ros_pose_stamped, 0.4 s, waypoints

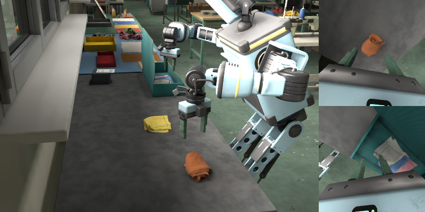R 401 -339 157, 0 0 -100, 76 -65 0, 40. L 483 464 160, 0 1 -100, -92 -40 0, 80. Base. Camera 801 1470 710, -17 -90 -40, -98 18 2
right_pose: {position: {x: 0.4007, y: -0.3394, z: 0.1570}, orientation: {x: 0.907, y: 0.421, z: 0.001, w: 0.002}}
right_gripper: {position: 0.0400}
left_pose: {position: {x: 0.4829, y: 0.4638, z: 0.1602}, orientation: {x: -0.837, y: 0.548, z: 0.003, w: 0.002}}
left_gripper: {position: 0.0797}
base: {forward: 0.0000, left: 0.0000, turn_left: 0.000}

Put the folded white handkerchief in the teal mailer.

right_pose: {position: {x: 0.3928, y: -0.3851, z: 0.0744}, orientation: {x: 0.810, y: 0.586, z: 0.001, w: 0.000}}
left_pose: {position: {x: 0.4827, y: 0.4634, z: 0.1607}, orientation: {x: -0.837, y: 0.548, z: 0.003, w: 0.003}}
base: {forward: 0.0000, left: 0.0001, turn_left: 0.000}
